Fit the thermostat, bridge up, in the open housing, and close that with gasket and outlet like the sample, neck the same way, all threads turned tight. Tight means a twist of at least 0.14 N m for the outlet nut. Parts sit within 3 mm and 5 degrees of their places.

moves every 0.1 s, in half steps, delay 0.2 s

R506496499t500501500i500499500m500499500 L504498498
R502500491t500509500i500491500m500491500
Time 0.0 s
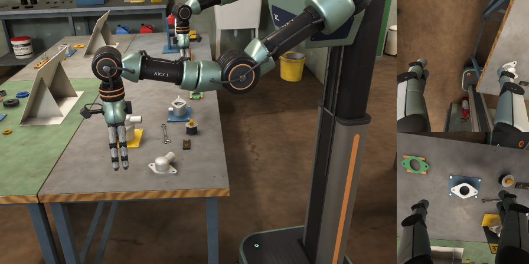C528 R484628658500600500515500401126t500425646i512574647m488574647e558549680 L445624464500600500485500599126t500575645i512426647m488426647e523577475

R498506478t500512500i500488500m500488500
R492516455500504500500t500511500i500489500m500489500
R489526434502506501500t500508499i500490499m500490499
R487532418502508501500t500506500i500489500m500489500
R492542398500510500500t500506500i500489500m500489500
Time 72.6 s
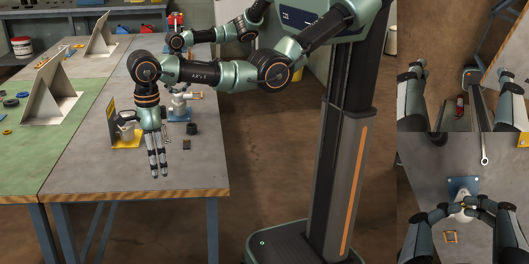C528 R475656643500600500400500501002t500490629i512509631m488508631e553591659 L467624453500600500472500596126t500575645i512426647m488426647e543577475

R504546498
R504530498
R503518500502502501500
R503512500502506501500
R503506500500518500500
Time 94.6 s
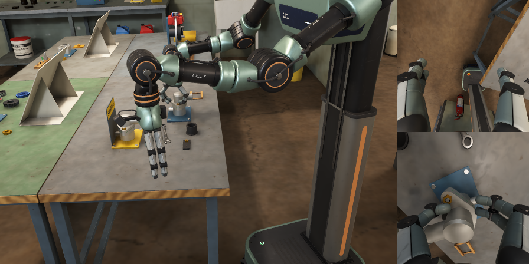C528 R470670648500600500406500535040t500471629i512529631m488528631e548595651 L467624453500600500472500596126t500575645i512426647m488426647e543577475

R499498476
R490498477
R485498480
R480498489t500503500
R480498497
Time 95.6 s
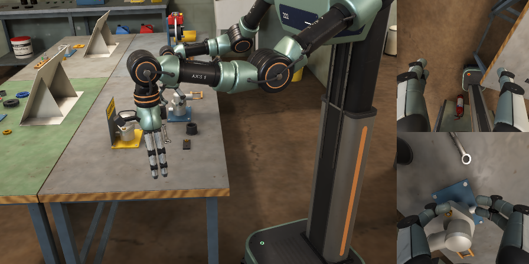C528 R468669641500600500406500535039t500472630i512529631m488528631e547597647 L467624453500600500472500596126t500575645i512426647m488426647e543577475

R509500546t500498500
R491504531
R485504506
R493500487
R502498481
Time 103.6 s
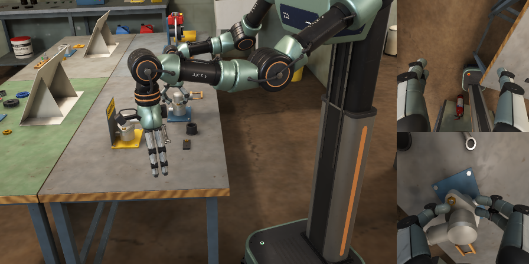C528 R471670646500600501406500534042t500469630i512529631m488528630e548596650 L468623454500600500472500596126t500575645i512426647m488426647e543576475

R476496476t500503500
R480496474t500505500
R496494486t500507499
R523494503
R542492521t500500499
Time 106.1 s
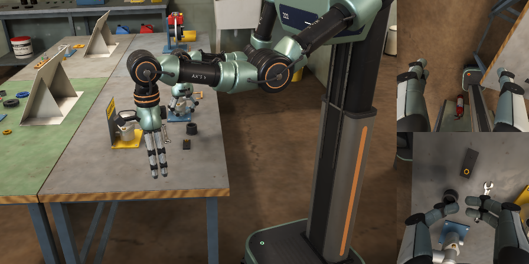C528 R483664591500600500411500454008t500486628i512511629m488511629e560612614 L467624453500600500472500596126t500575645i512426647m488426647e543577475

R504518485
R504508495
hold
R503500500
hold
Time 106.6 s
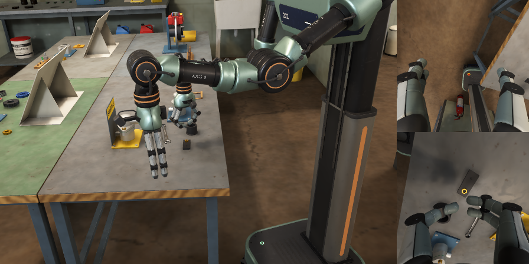C528 R484668585500600500415500448012t500485629i512514631m488514630e561612607 L467624453500600500472500596126t500575645i512426647m488426647e543577475

hold
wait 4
R500498503
hold
hold
hold
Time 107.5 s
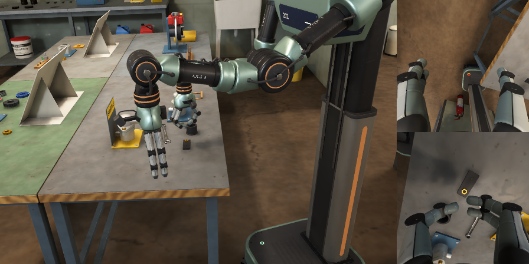C528 R484669585500600500414500448012t500484629i512514631m488514630e561612607 L467624453500600500472500596126t500575645i512426647m488426647e543577475

R503512500
R503526500
R501550498500502500500
R500564500
R500562500502502501500
R503548500
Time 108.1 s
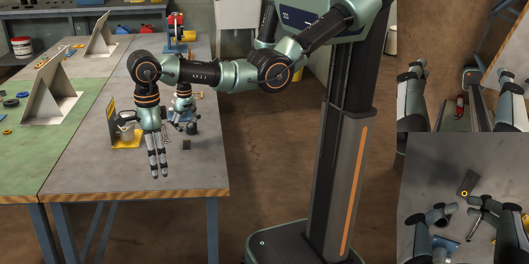C528 R484676585501600500414500449012t500484629i512514631m488514630e560612607 L467624453500600500472500596126t500575645i512426647m488426647e543577475

R501528498499502502500
R503516500
R502506501
hold
hold
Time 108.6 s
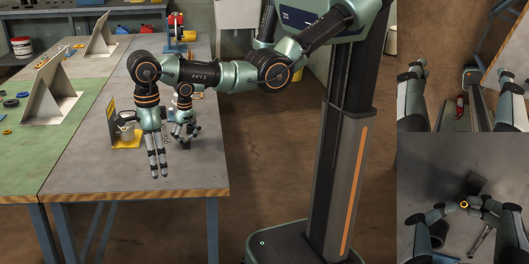C528 R484686585500600500413500450012t500484629i512514631m488514630e559612606 L467624453500600500472500596126t500575645i512426647m488426647e543577475

hold
Rt500506500i500495500m500496500
hold
Ri500495500m500496500
Rt500504500i500495500m500496500
Rt500498500i500497500m500496501
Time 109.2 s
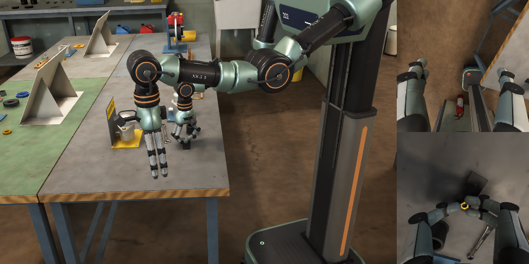C528 R484686585500600500413500450004t500489629i512510631m488511630e560612606 L467624453500600500472500596126t500575645i512426647m488426647e543577475

Ri500500499m500495500
Rm500495500
Rt500503499i500498499m500499499
Rt500505498i500496499m500499498
hold
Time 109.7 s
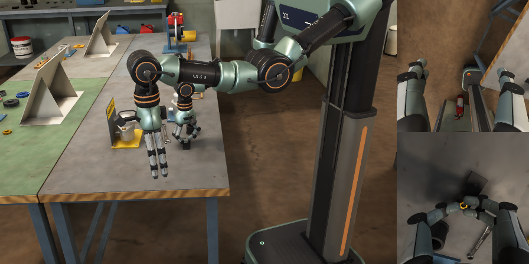C528 R484686585500600500413500450003t500488629i512509630m488507631e560612606 L467624453500600500472500596126t500575645i512426647m488426647e543577475

R502494501i500496498m500498498
R502488501t500504498i500495497
R502480501t500503499i500496498m500498499
R503478500t500503498
R503482500
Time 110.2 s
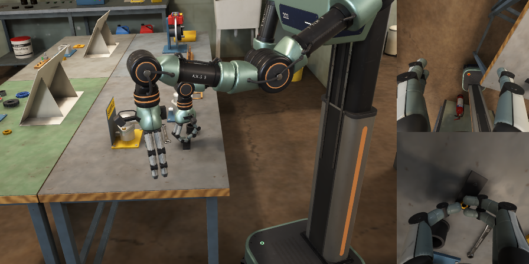C528 R484684585500600500413500450002t500489629i512509631m488508630e560612607 L467624453500600500472500596126t500575645i512426647m488426647e543577475

Rt500505497i500495497m500497498
hold
hold
R500480503
R500458513
R497432539500506500500
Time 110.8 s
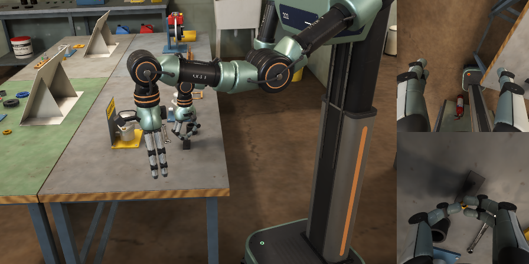C528 R484682585500600500413500450002t500489629i512509631m488508630e560612607 L467624453500600500472500596126t500575645i512426647m488426647e543577475

R493416569500510500500
R491418598500512500500
R488428621500514500500t500506497i500494497m500496498
R486442632500514500500m500495497
R487452638500514500500
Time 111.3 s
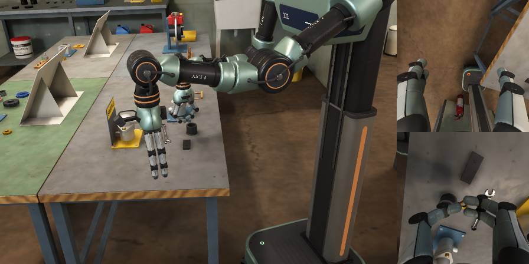C528 R482664600500600500410500456002t500489629i512509631m488508630e559610627 L468624453500600500472500596126t500575645i512426647m488426647e543577475

R487462641501514498500m500496498
R487468641501516498500t500504497i500495497m500497498
R485476640500514500500
R487482641500514500500t500504498
R488490636500514500500
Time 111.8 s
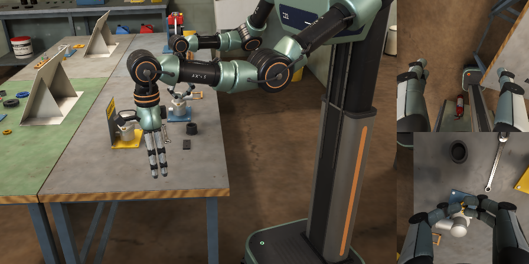C528 R479654636500600501405500468002t500489629i512509631m488508631e555590661 L467623453500600500472500596126t500575645i512426647m488426647e543577475

R488498624499512502500
R491506591
R496512553
R502508520
R502504507
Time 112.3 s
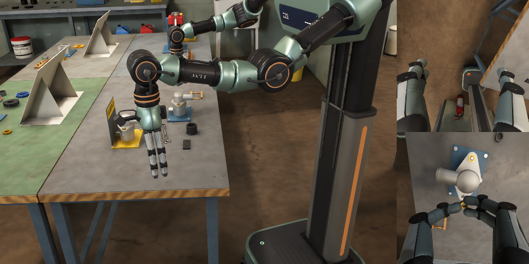C528 R475654665500600499403500476002t500489629i512509631m488508631e553577672 L467623454500600500472500596126t500575645i512426647m488426647e543577475

hold
R503498500
hold
hold
hold
hold
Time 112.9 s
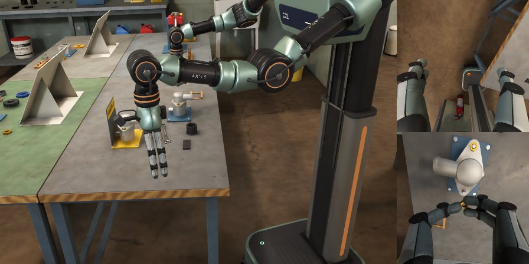C528 R475655667500600500403500476002t500489629i512509631m488508631e553577672 L467624453500600500472500596126t500575645i512426647m488426647e543577475

hold
hold
R504496498
R505496497
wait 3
R501510498499500502500
R501524498497500503500
R503542500497502503500
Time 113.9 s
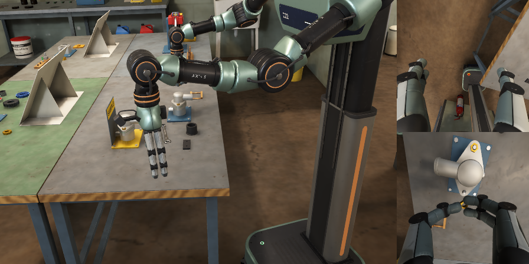C528 R475656667499600500403499476002t500489629i512509631m488508631e553578672 L467624453500600500472500596126t500575645i512426647m488426647e543577475

R501552498
R504546498
R503530497
R503516500
R503510500502504501500
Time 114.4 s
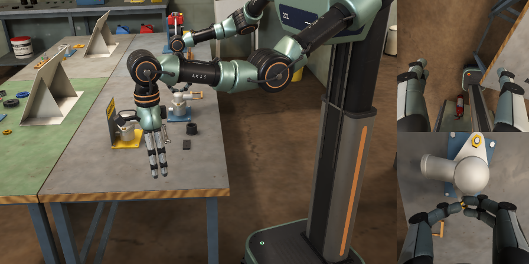C528 R475667667498600498403498477002t500489629i512509631m488508631e553585666 L467624453500600500472500596126t500575645i512426647m488426647e543577475

R504504498502518501500
R504502498500530500500
R504502498500532500500t500505497i500494497m500496498
R504502498500528500500m500495498
R504502498500518500500t500506497
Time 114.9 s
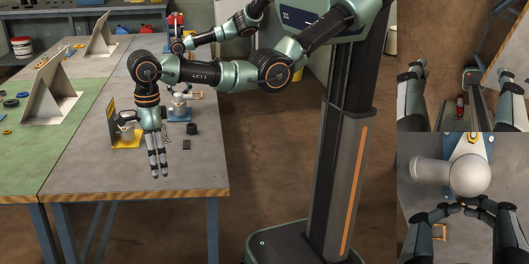C528 R475668667498600499400497491002t500490629i512509631m488508630e553586665 L468624453500600500472500596126t500575645i512426647m488426647e543577475

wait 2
Rt500505498i500495498m500496498
Rt500502499i500498499m500499499
Rt500499500i500501500m500501500
Rt500498500i500502500m500502500
Rt500496500i500504500m500504500
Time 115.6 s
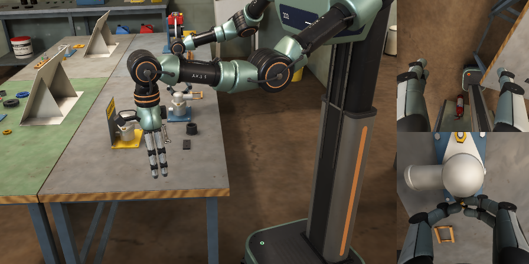C528 R475668667497600499400497501002t500489629i512509631m488509630e553586665 L467624453500600500472500596126t500575645i512426647m488426647e543577475

Rt500495500i500505500m500505500
R503496500t500488501i500514500m500514500
Rt500484502i500517500m500517501
Rt500487501i500513500m500513500
hold
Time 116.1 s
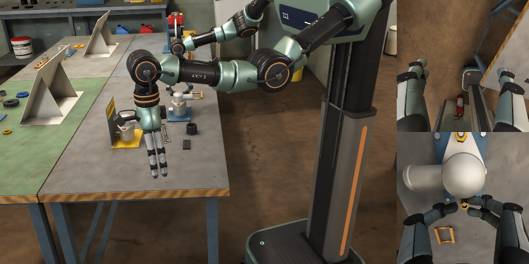C528 R475668667498600499400498501026t500478630i512521631m488521631e553586665 L467623453500600500472500596126t500575645i512426647m488426647e543577475

hold
hold
hold
Rt500501500
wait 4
R501496498500498500500
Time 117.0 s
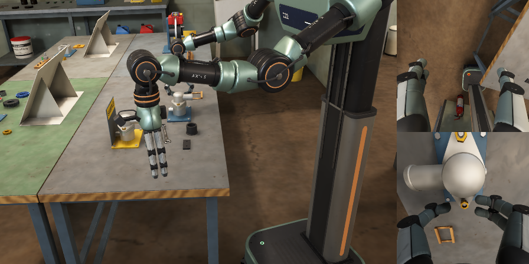C528 R475668667497600499400498501040t500471630i512528631m488528630e553586665 L467624453500600500472500596126t500575645i512426647m488426647e543577475

R501496498500490500500
R500496497501482498500
R501498496501472498500
R499498494501466498500
R501500496501464498500
R498498496501468498500
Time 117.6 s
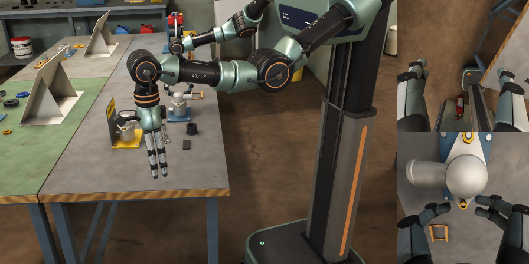C528 R475668666499600499402499482040t500471630i512528631m488528630e552587664 L467624453500600500472500596126t500575645i512426647m488426647e543577475

R497498495501478498500
R495498493
hold
R500498497
hold
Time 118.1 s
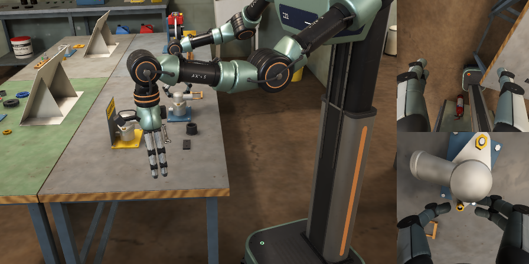C528 R473669665500600500406500467040t500471630i512528631m488528630e550588662 L467624453500600500472500596126t500575645i512426647m488426647e543577475

hold
hold
R476500514
R453504524
R458504510
R485502490
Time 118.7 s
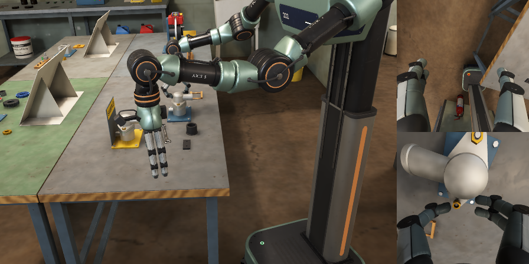C528 R467669669500600500406500467040t500471630i512528631m488528630e545588658 L468623453500600500472500596126t500575645i512426647m488426647e543577475

R510498490
R522498495
R525498492500500500500
R523498485
R516498477t500499500
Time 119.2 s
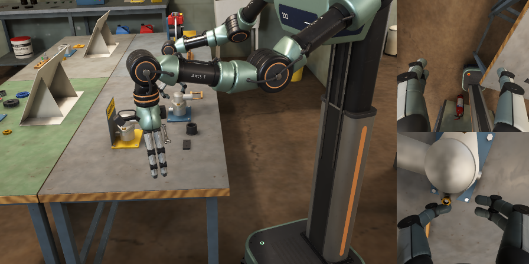C528 R469670668500600500406500467039t500472630i512528631m488528630e545589658 L467623454500600500472500596126t500575645i512426647m488426647e543577475

R507498475
R500498474
R496498476t500502499
R503494484
R511492493t500503499
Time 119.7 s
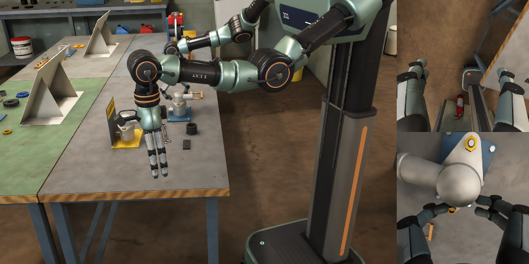C528 R470670662500600500406500467042t500469630i512528631m488528630e547590657 L468623453500600500472500596126t500575645i512426647m488426647e543577475

R512490520t500503499
R506492541t500501500
R486496540
R467502519
R470504496
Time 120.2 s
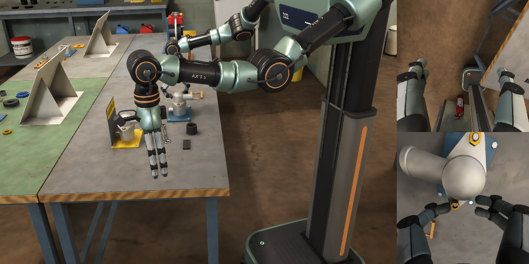C528 R470669668500600500406500467040t500471629i512528631m488528630e546588659 L468623453500600500472500596126t500575645i512426647m488426647e543577475

R490504484
R509500489
R522498495
R525498492
R524498486t500499501
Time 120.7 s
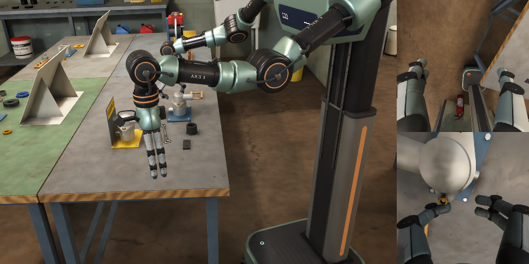C528 R467670668500600500406500467039t500472629i512528631m488528630e544589657 L467624454500600500472500596126t500575645i512426647m488426647e543577475

R516496477t500499501
R510496475t500499501
R500498474
R496498476
R502496481t500503499
